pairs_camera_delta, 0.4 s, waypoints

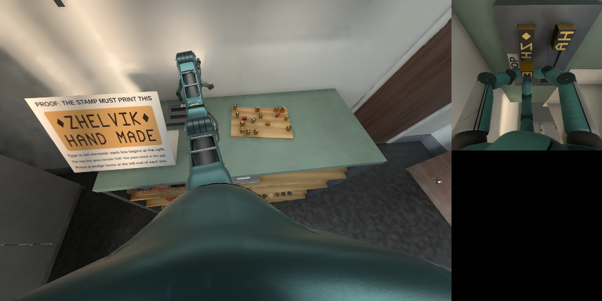R -195 -244 756, -37 50 79, -38 69 -62, 18, tips 0 -19 153, 18 10 153, -10 6 149. Base. Camera 599, 0 -51 -86

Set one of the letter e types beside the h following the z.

position x=+1 y=+5 z=+12 rotation rx=-0.8 ry=+0.0 rz=+0.0 grip=-17 thumb thumb_x=+0 thumb_y=+10 thumb_z=-4 index index_x=-13 index_y=-6 index_z=-6 middle middle_x=+3 middle_y=-2 middle_z=-2 | base forward=+0 left=+0 turn_left=+0.0
